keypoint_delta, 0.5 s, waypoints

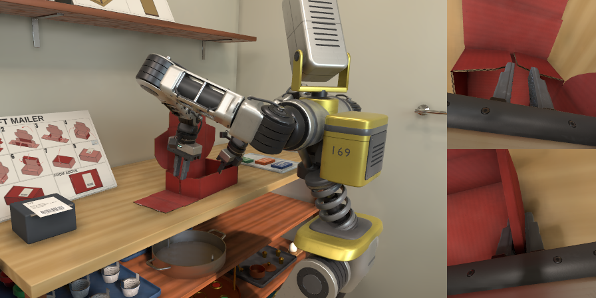R -4 390 1323, -43 85 29, 56 0 83, 11. L -137 340 1133, -16 98 12, -81 -20 55, 22. Base. Camera 1274, 1 21 98, 100 -3 0

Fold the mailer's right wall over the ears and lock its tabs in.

R498516498499497506494497498 L468471464525508477506498494
